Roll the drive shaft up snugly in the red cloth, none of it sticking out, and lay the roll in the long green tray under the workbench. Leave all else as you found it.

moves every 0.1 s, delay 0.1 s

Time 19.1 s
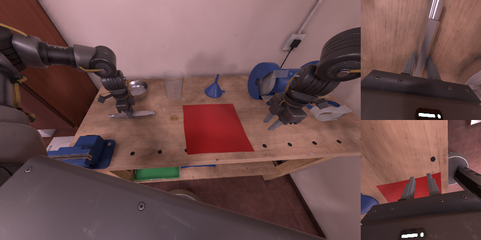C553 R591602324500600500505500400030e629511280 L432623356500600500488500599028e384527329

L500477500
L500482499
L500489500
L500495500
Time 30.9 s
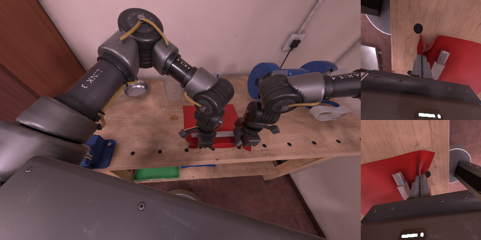C553 R564626315500600499506499400002e614526300 L521626313500600500494500600002e474528339

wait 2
R500499501501500500500 L499498501
R499494503 L498494502
R499487506 L498487506
R499481509 L499482509
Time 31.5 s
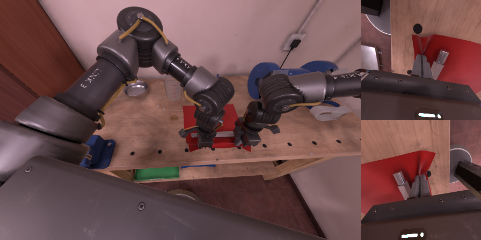C553 R563624315500600500506500400002e614524299 L521624313500600501494499600002e473526339

R499481514 L499481514
R498484519 L499484519
R498491525 L499491524
R498497528 L498497528
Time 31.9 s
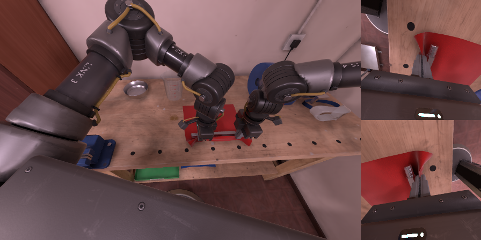C553 R563617322500600500506500400002e612520299 L521617320500600500494500600002e468522339

R499504529 L498504529
R499509527 L498509527
R499513522 L498513522500500500500
R499514518e490508508 L499515518
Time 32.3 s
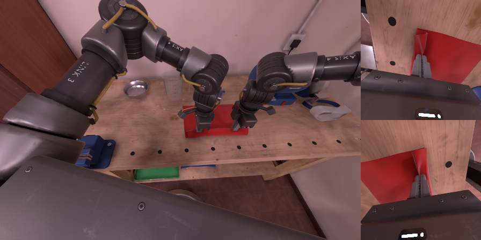C553 R562619333500600500506500400002e608523302 L520619331500600500494500600002e465524341

R500516511 L499516512
R500518506500500500514 L499517506500501501515e503508501
R501512503500500500512 L501512502500501501512e503504500
Le503500499
